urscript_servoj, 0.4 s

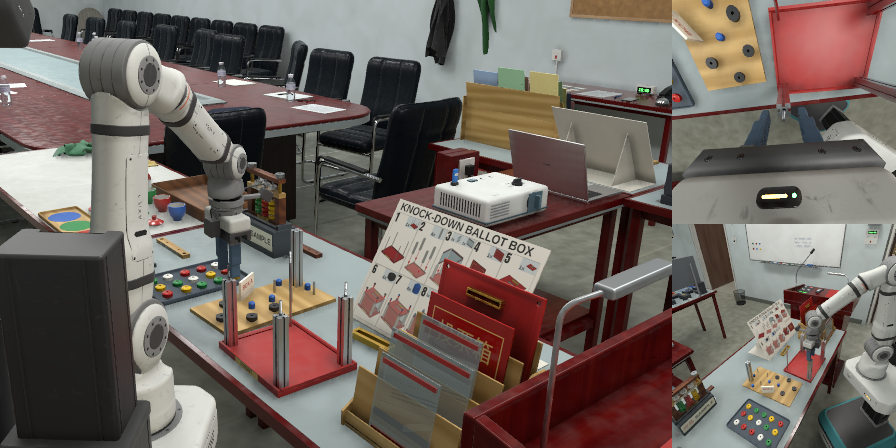R joints 18 1 128 0 51 34, 399 -111 189, 1 0 -100, -79 -61 0, 40. Torso joints 447. Base. Camera -964 -350 755, 95 2 -32, 2 -100 2
servoj([0.3152, 0.0159, 2.2377, -0.0012, 0.8821, 0.6005])
rq_move(163)
set_torso([0.447])
set_base([0.000, 0.000, 0.0000])

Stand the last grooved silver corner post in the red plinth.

servoj([0.3147, -0.0093, 2.1160, -0.0039, 1.0369, 0.5937])
set_base([0.000, 0.000, -0.0001])
